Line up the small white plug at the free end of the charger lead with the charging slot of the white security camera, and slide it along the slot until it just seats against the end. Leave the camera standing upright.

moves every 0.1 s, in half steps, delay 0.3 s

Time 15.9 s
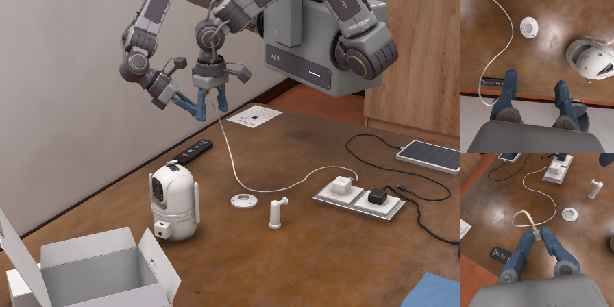C525 R476672682579561497503490401010e459600735 L487660649500600500437500422061e543573652

B525448578
B526446581
B527445584
B528443585
B529442587
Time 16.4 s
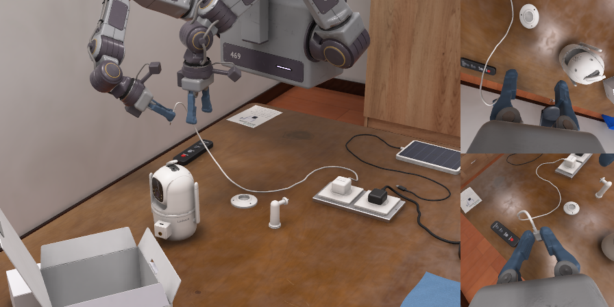C525 R460672675577561518530490405010e430600722 L479660646500600500460500408061e533573663

B529441588
B529441588
B529441588
B529442588
B529442587
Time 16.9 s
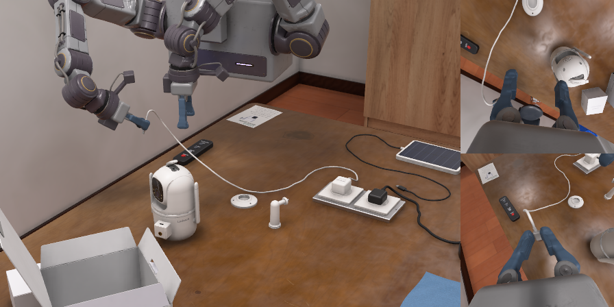C525 R445672661567561541558490419010e402600697 L472660640500600500490500400061e518573673

B528443586
B527445584
B526446581
B525448578
B524450574
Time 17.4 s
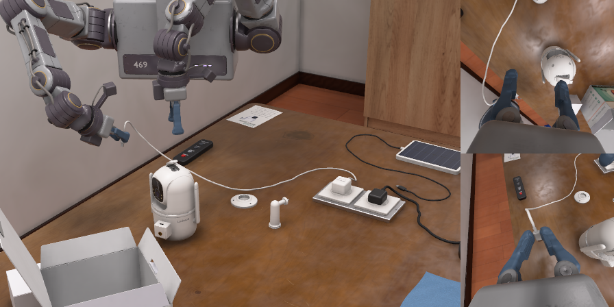C525 R435672644551561560580491441010e383600664 L467660632500600500522500402061e501573678

B523453571
B521455567
B519458562
B517462557
B516465551
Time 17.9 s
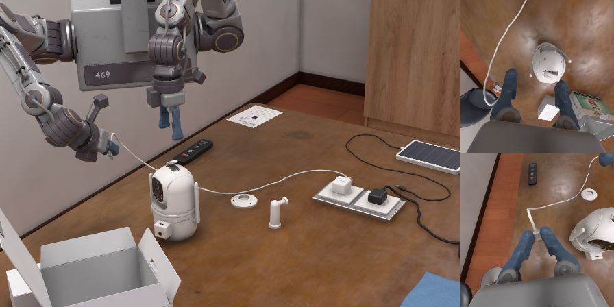C525 R431672625531561572594490468010e375600626 L465660623500600500550500413061e482573677

B514469546
B512473540
B510477534
B508481528
B506485522
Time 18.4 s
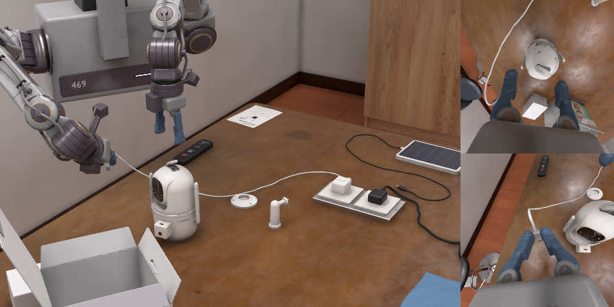C525 R432672614519562577598490484010e376600607 L465660618500600500564500423061e474573674

B504490515
B502494508
hold
hold
hold
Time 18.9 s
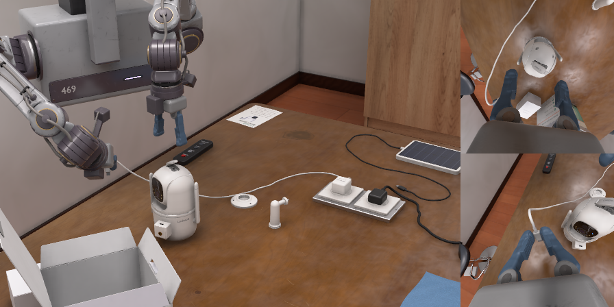C525 R432672609512561578599490492010e378600596 L466660616500600500570500428061e469573672

L500500500
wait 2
R500504500 L500504500
R500516500e500516500 L500516500e500516500
R500532500e500532500 L500532500e500532500
R500544500e498544501 L500544500e501546502
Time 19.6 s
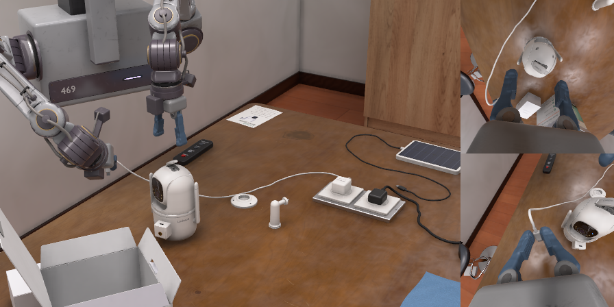C525 R432672609512561578599490492010e378600596 L466660616500600500570500429061e468573672

R500542500e498544501 L500542500e500544503
R500528500 L500528500
hold
hold
hold
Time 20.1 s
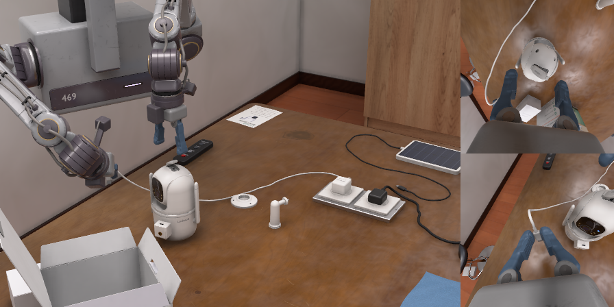C525 R432677609512561578599490492010e378606596 L466666616500600500570500429061e468578672

hold
hold
R505506494503504500500 L502508496500498500500
R513512488506510498500 L502516493
R525522476510518497500 L504526489500496500500
R536532468515526496500 L504532489500496500500
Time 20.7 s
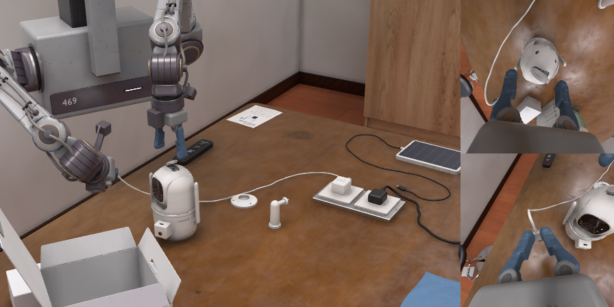C525 R432679609512561578599490492010e378608596 L466668616500600500570500429061e468580672

R546540461518532494500 L504534492
R556546458522536493500 L504532495
R567548459524536489500 L500526497
R576548465528532487500 L500522500
R580544477528524487500 L500516500
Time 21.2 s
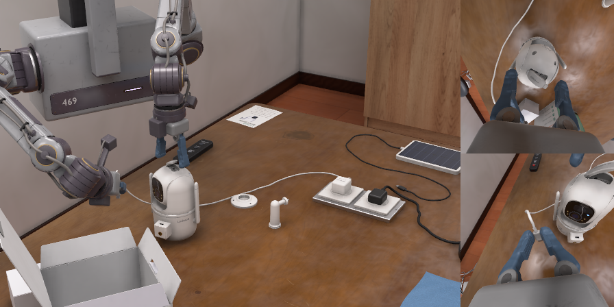C525 R438684604524554580597490478010e377617592 L466673614500600500572500430061e469582668

R577538489526516488500 L500514500
R567530502522508489500 L500512500
R554522509517504490500 L500510500e511506494
R538516511514502492500 L500510500e516506495
R527510510 L500508500e518506497
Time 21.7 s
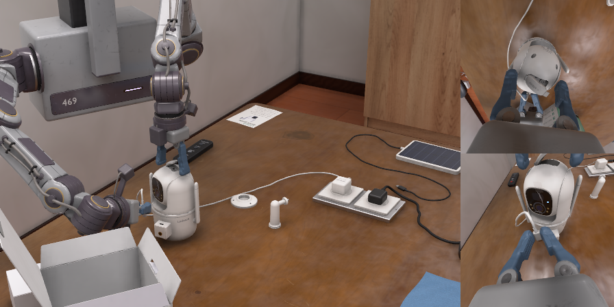C525 R453692599541537583591489461010e382638590 L466677614500600500572500430061e469584666

R518506507505500496500 L500508500e512506496
L500510500e506506495
R504500502 Le504504495
L500510500500498500497
hold
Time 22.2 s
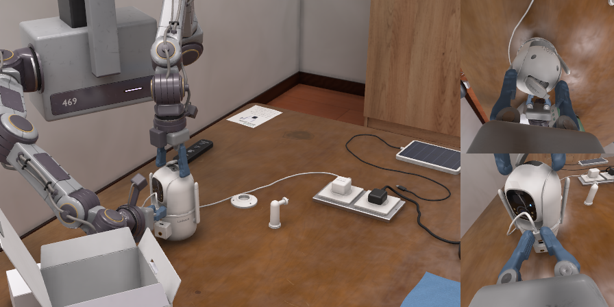C525 R459695600543529585590488459010e388648593 L466678614500600500572500430062e471585665

hold
L500510500500500500500
hold
hold
hold
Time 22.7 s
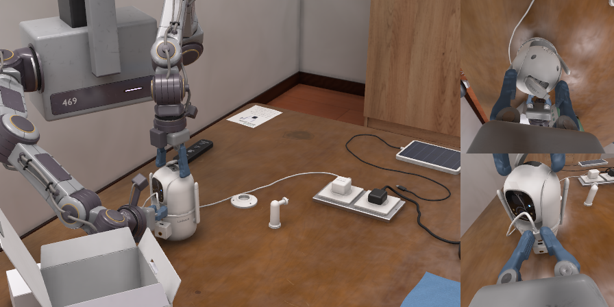C525 R460695601543529586590487459010e389649594 L466678614500600500572500431062e472585665

hold
R500500500497502502500
R500500500491504504500
R500502500486504508500
R500502500482504509500
R498502501484504509500
hold
R498500501492502503500
R500500500
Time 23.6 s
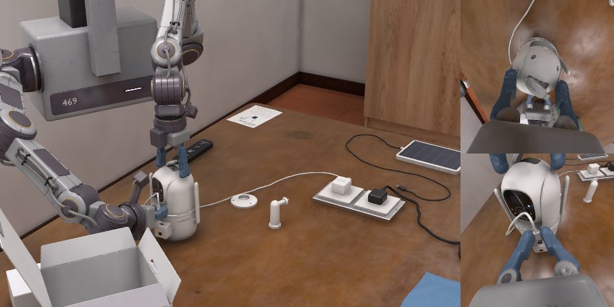C525 R460695601543535583590488458010e388645593 L466678614500600500572500431062e472585665

hold
hold
hold
R500500500506500498500
R500500500511498494500
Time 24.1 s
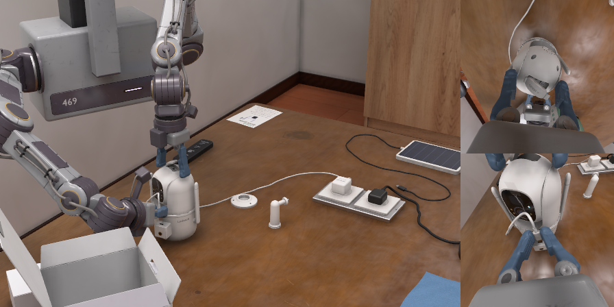C525 R460696601544541580590488457010e387641592 L466678614500600500572500431062e472585665

R500498500517498492500
R500498500518498491500
R499500498517498492500
hold
R500500500508498497500
R500500500503500498500
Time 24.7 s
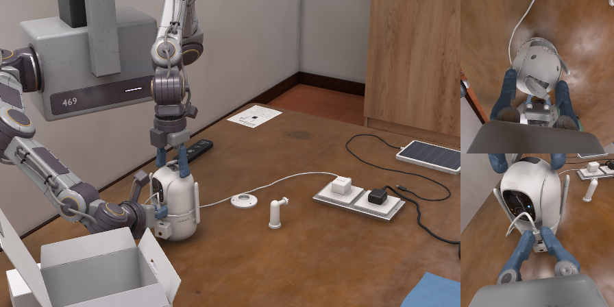C525 R460695601544534583590488457010e388646593 L466678614500600500572500431062e472585665

hold
hold
hold
R498508501498500501500
R498514501
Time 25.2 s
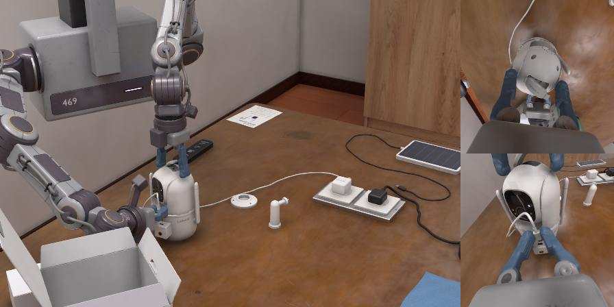C525 R460695601544528585590488457010e388649593 L466678614500600500572500431062e472585665

R498516501
R500514500
R500510500
R500508500
hold
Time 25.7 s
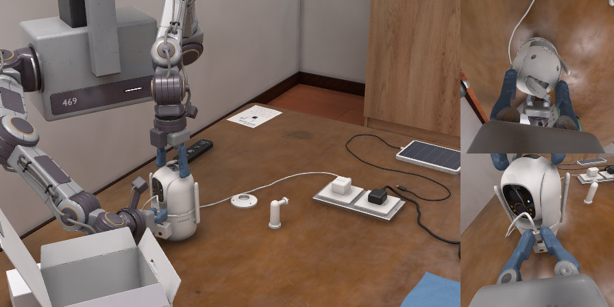C525 R460697601544529585590488457010e389650594 L466678614500600500572500431062e472585665

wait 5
R498500501
hold
R497500502
hold
R495502504501498502500
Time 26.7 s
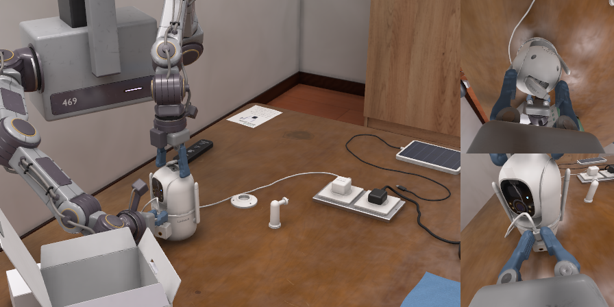C525 R460698601544529585590488457010e389651594 L466678614500600500572500431062e472585665

R497502502502498506500
R498502501504500509500
R500504500505500514500
R501504502505500514500
R501504502506500515500
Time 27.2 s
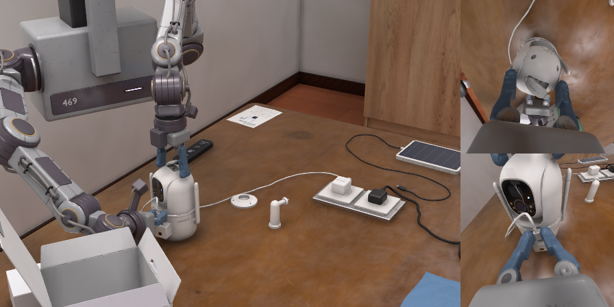C525 R459698601544529585590489458010e389650594 L466678614500600500572500430062e472585665

R501504502505500514500
R501504502506500511500
hold
hold
hold
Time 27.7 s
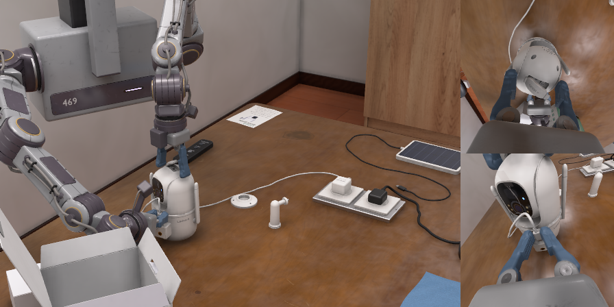C525 R460698601541529586590498457010e391651595 L466678614500600500572500430062e472585665

hold
R498506501
R498508501
R498510501
R500512500
R500514500
R500514500
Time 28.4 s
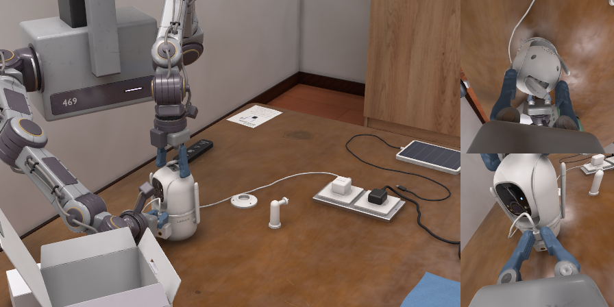C525 R460699601540529587591501458010e392652595 L466678614500600500572500431062e472585665

R500516503
R501516504
L501510504
hold
hold
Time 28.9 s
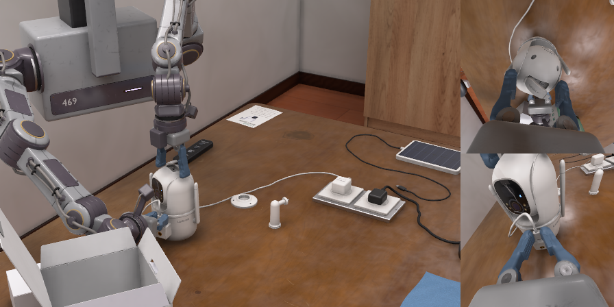C525 R460699600540528587591501458010e393653596 L466678614499600500572501431062e472585665

R500514510
R501514512
R502514513
hold
R501512512
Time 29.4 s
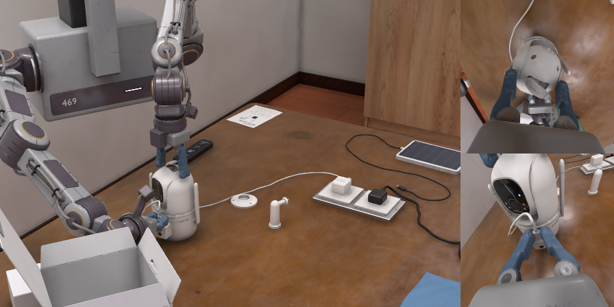C525 R460699600541528587591500457010e393653596 L466678613499600500572501431062e472585665

hold
hold
R503512510
hold
hold
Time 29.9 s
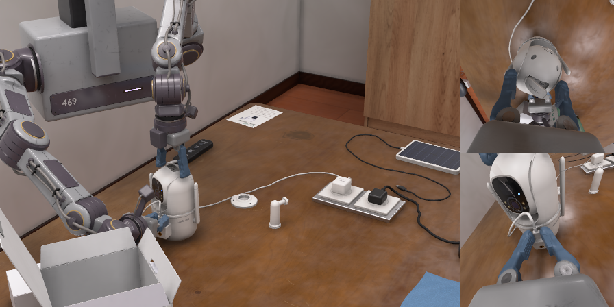C525 R460700600541529587591500458010e393653596 L466678614499600500572501430062e472585665

hold
R502508509
R502504506
R501500504
R500498503
hold
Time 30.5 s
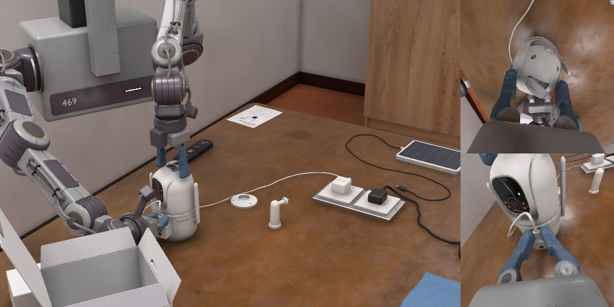C525 R460700600540529587591500458010e393653596 L466678614499600500572501431062e472585665

R500498500
hold
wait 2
R500498500500500500514 L500508500500500500510
L500508500500500500508
hold
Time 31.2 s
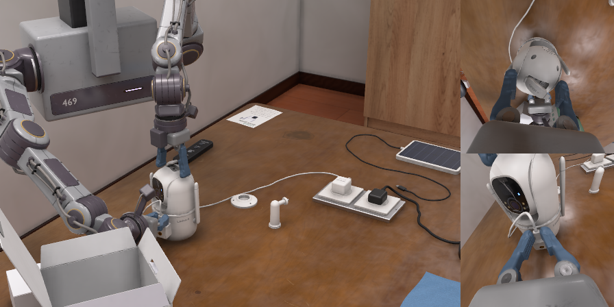C525 R460700601540530587590501457010e393652596 L466678614500600500572500431062e472585665

L500506500
hold
hold
R499500498500500500508 L500500500
R497498492498506501500 L500492500
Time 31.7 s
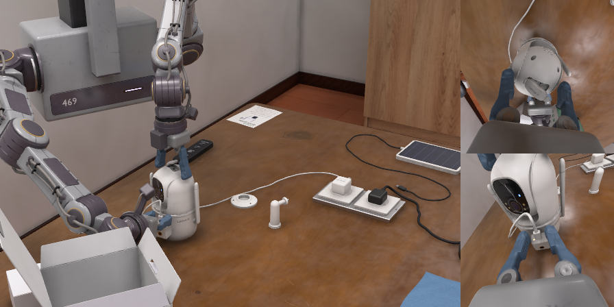C525 R460699600540530586590501457024e393652596 L466679614500600500572500431070e472586665

R492494483496512501500 L500480500
R483488470492524503500 L499464498
R472480459489534506540 L499450498
R457470450489542508500 L499440498
R443462445487546510500 L500432500
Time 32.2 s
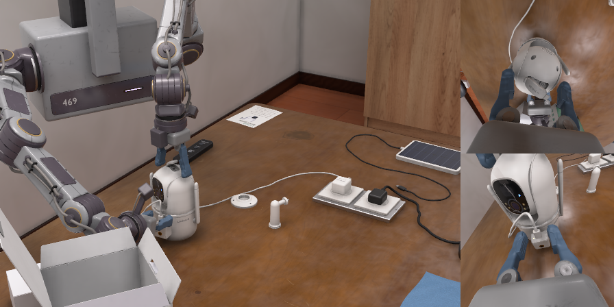C525 R459699599543531585589501454032e392651595 L467677614500600500572500431070e472585665

R430456447488546511500 L498434501
R422452456488544511500 L498438501
R423454471492536509500 L498448501
R428460484493528508500 L500458500
R445470497496518505500 L500470500
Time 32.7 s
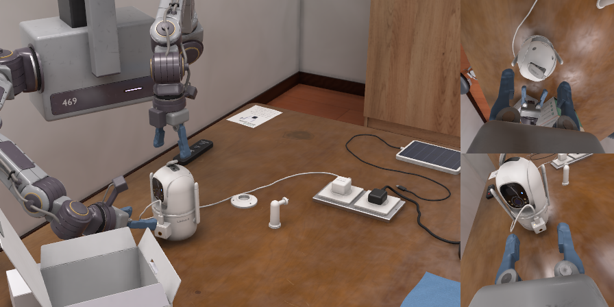C525 R450693589563540567573501431066e373640589 L466665614500600500572500431070e471581671

R461478504 L502480499
hold
R490494503500502500500
hold
hold
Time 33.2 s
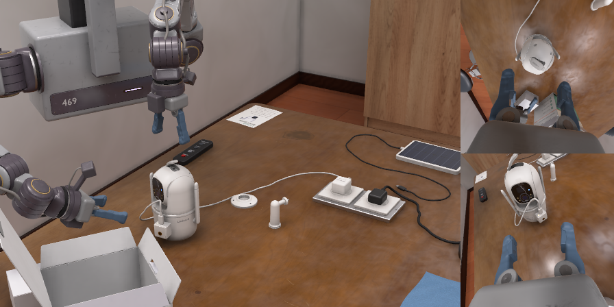C525 R438686587571545554560501420072e354630591 L466658614500600500572500431070e471579674

hold
hold
hold
hold
hold
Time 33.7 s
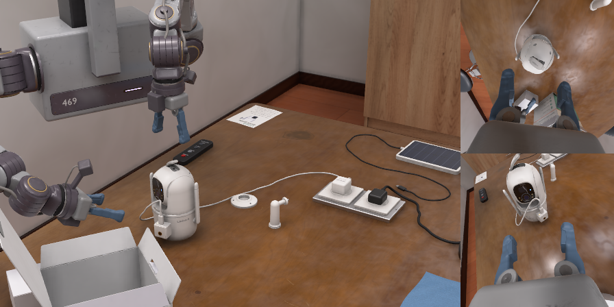C525 R437685587571545553560501420072e352629592 L466658614500600500572500431070e471579675

hold
hold
hold
hold
hold
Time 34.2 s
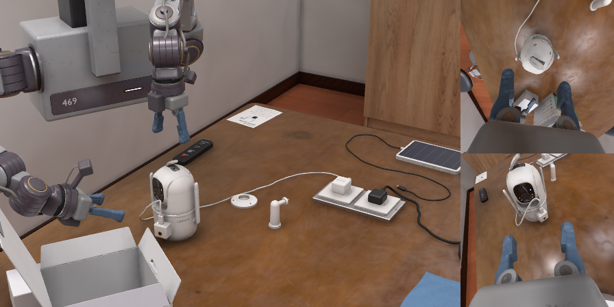C525 R437685587571545553560501420072e352629592 L466658614500600500572500431070e471579675

done
